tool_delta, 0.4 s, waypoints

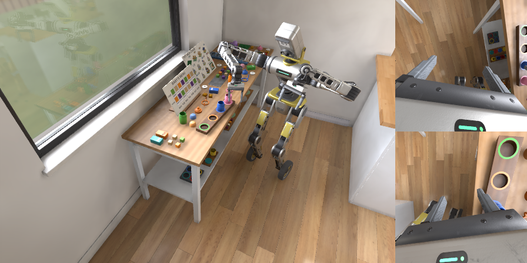R 249 1003 1475, -4 93 -38, -98 4 20, 73. L 524 856 1220, -30 93 -22, -60 0 80, 110. Base. Camera 1196, -1 66 75, 100 2 0

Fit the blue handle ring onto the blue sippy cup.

R498501498500500500500 L499502498500500500500 B499500460
